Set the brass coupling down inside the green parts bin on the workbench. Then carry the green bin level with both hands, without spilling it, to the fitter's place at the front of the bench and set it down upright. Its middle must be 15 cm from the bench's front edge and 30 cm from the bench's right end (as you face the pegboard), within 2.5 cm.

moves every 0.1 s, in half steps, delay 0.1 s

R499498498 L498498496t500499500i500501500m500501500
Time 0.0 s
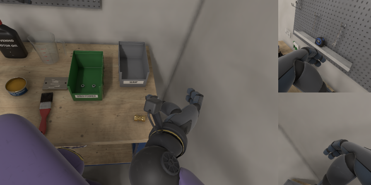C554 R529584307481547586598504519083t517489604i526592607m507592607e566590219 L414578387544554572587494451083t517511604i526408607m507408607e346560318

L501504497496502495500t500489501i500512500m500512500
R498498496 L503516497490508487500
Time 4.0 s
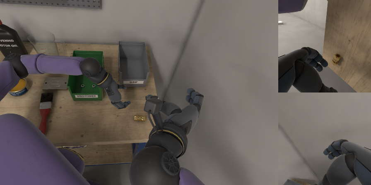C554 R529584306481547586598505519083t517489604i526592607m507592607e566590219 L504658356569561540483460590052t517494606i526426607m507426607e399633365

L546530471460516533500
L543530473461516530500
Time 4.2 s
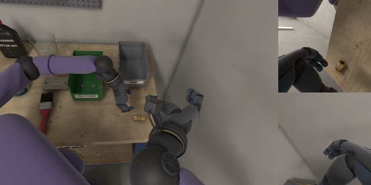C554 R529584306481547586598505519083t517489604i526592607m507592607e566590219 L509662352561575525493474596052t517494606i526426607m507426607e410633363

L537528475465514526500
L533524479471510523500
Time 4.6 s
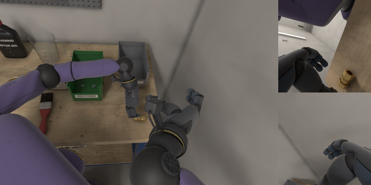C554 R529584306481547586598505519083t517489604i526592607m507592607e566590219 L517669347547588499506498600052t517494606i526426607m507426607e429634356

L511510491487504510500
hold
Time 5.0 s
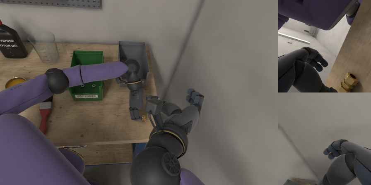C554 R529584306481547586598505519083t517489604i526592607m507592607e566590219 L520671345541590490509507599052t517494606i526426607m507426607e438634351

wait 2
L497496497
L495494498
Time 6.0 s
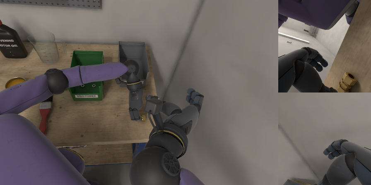C554 R529584306481547586598505519083t517489604i526592607m507592607e566590219 L520673345542590491508506599052t517494606i526426607m507426607e437635351

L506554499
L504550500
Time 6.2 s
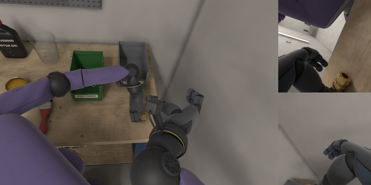C554 R529584306481547586598505519083t517489604i526592607m507592607e566590219 L521679346542590491508507599052t517494606i526426607m507426607e439637349

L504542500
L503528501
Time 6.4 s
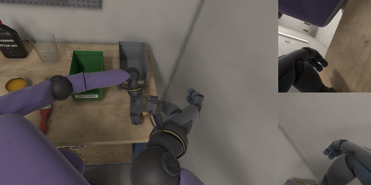C554 R529584306481547586598505519083t517489604i526592607m507592607e566590219 L521685346542590491508507599053t517494606i526426607m507426607e441639347

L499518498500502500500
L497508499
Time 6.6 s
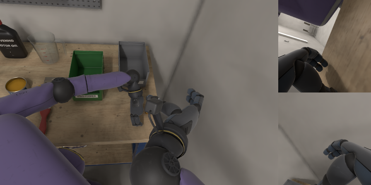C554 R529584306481547586598505519083t517489604i526592607m507592607e566590219 L522688347542590491508506599053t517494606i526426607m507426607e443639345

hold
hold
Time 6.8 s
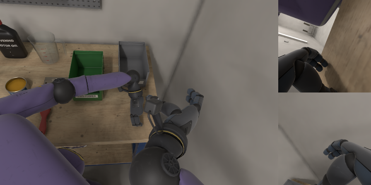C554 R529584306481547586598504519083t517489604i526592607m507592607e566590219 L522688346542590490509506599053t516494606i526426607m507426607e444639344

hold
L497480497
L497458499500496500500
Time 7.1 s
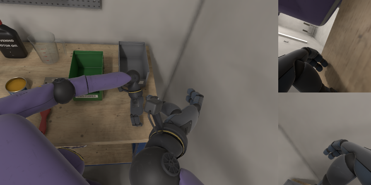C554 R529584306481547586598505519083t517489604i526592607m507592607e566590219 L522688347542590491509506599053t516494606i526426607m507426607e444639344

L501444502499482503500e479480527
L503448501499464509500
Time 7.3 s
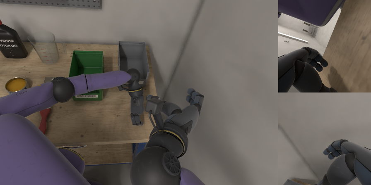C554 R529584306481547586598505519083t517489604i526592607m507592607e566590219 L522684347542591491508506599053t517494606i526426607m507426607e443638346

L505464502498448512500
L509484505498440512500
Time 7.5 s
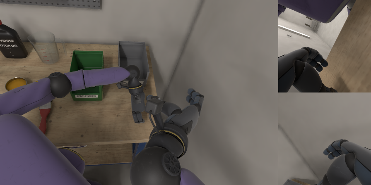C554 R529584306481547586598505519083t517489604i526592607m507592607e566590219 L523679347539592496495506600053t517494606i526426607m507426607e439636350

L509496507497438512500
L509496507495436513500
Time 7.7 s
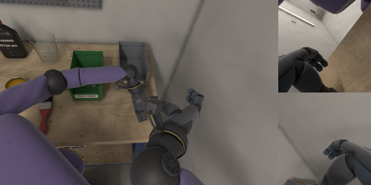C554 R529584306481547586598505519083t517489604i526592607m507592607e566590219 L524677348535594504473506596053t517494606i526426607m507426607e435637352

L509496507492436512500e481492512
L509494507491436510500e488484512
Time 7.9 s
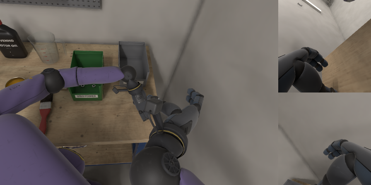C554 R529584306481547586598505519083t517489604i526592607m507592607e566590219 L525677349529595510451506587053t517494606i526426607m507426607e432637354

L509494507490436511500
L510496509489436509500
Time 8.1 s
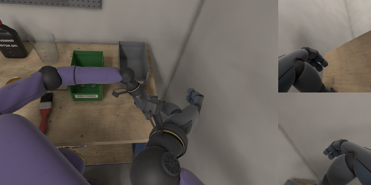C554 R529584306481547586598505519083t517489604i526592607m507592607e566590219 L526677350522597512432506573053t517494606i526426607m507426607e430635355

L510496509488436507500
L510496509487436506500
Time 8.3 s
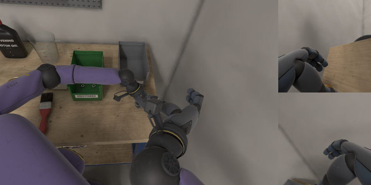C554 R529584306481547586598505519083t517489604i526592607m507592607e566590219 L527677351515598513416506554053t517494606i526426607m507426607e430634356

L510496509486434504500
L508496509486434502500
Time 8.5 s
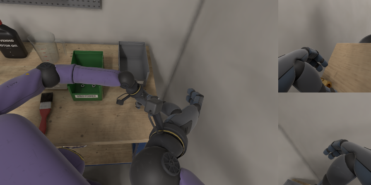C554 R529584306481547586598505519083t517489604i526592607m507592607e566590219 L528677352510599511406506533053t517494606i526426607m507426607e430632356

L508496508485436500500
L508496508485436500500e513496494
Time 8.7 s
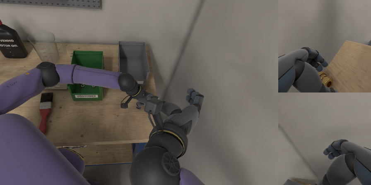C554 R529584306481547586598505519083t517489604i526592607m507592607e566590219 L530677353506599508401506509053t517494606i526426607m507426607e430632356

L508496508486436497500e515498494
L508496509485436496500e518504490
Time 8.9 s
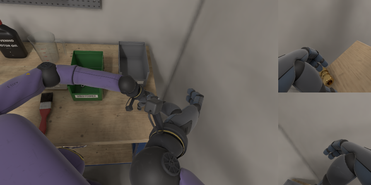C554 R529584306481547586598505519083t517489604i526592607m507592607e566590219 L530677354505600503401505485053t517494606i526426607m507426607e431631356

L508496508486436493500e519508488
L508496508488434492500
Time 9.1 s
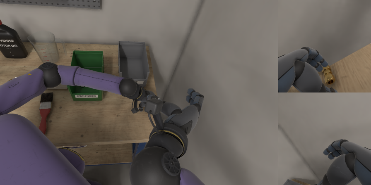C554 R529584306481547586598505519083t517489604i526592607m507592607e566590219 L532677355506600499408505462053t517494606i526426607m507426607e433632355

L508496508487436490500
L506496508489436490500
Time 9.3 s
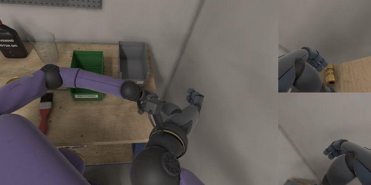C554 R529584306481547586598505519083t517489604i526592607m507592607e566590219 L533677356509600496420505441053t517494606i526426607m507426607e435633354

L506496508491436489500
L506498508492434486500
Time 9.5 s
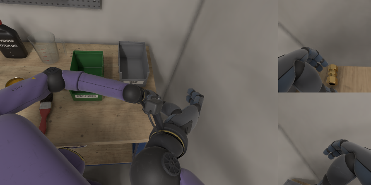C554 R529584306481547586598505519083t517489604i526592607m507592607e566590219 L534676357514599494436504423053t517494606i526426607m507426607e437634352

L505498507494434485500e535506470
L505496507496438486500e539500468
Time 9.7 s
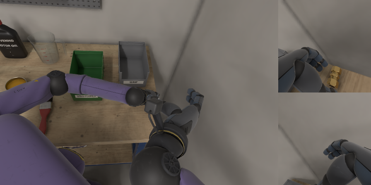C554 R529584306481547586598505519083t517489604i526592607m507592607e566590219 L535677358520598495457504410053t517494606i526426607m507426607e440636349

L504496505498440486500
L504498505498444486500
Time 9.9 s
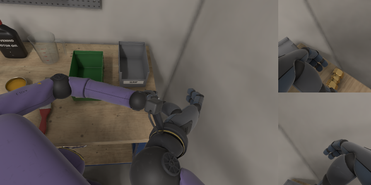C554 R529584306481547586598505519083t517489604i526592607m507592607e566590219 L536676359525597499479504402053t517494606i526426607m507426607e444636346

L503496503499452487500e538488466
L503498501501460491500e536474472
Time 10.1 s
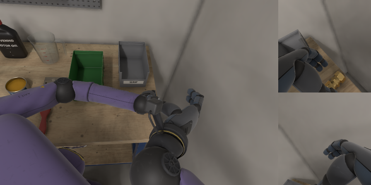C554 R529584306481547586598505519083t517489604i526592607m507592607e566590219 L537676360530595504501504400053t517494606i526426607m507426607e448636342

L502496504501468493500e531474476
L501498502501474493500
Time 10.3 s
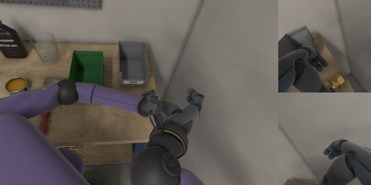C554 R529584306481547586598505519083t517489604i526592607m507592607e566590219 L538676360532594509516503401053t517494606i526426607m507426607e451634339

hold
L497498499500496500500
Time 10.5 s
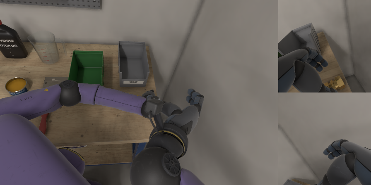C554 R529584306481547586598505519083t517489604i526592607m507592607e566590219 L538676361533593512526503404053t517494606i526426607m507426607e454632337

hold
hold
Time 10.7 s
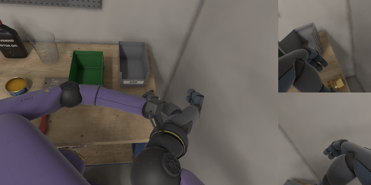C554 R529584306481547586598505519083t517489604i526592607m507592607e566590219 L538676361533593513528503404053t517494606i526426607m507426607e454632336

L497516499
L499536498
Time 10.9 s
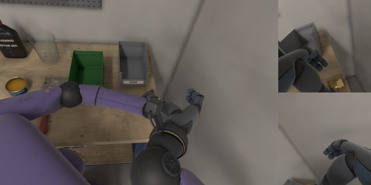C554 R529584306481547586598505519083t517489604i526592607m507592607e566590219 L538676361533593513528503404053t517494606i526426607m507426607e454632336

L501544497
L501540497
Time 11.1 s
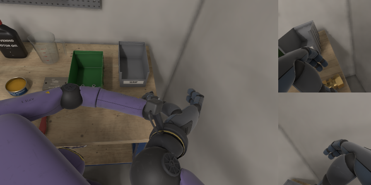C554 R529584306481547586598505519083t517489604i526592607m507592607e566590219 L538681361533593513528503404053t517494606i526426607m507426607e455634335

L501532497
L499520498
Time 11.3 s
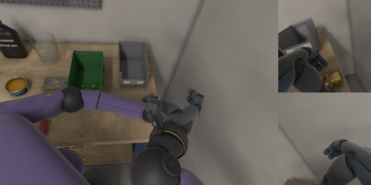C554 R529584306481547586598505519083t517489604i526592607m507592607e566590219 L539685361533593513528503404053t517494606i526426607m507426607e455636333

L497508499
hold
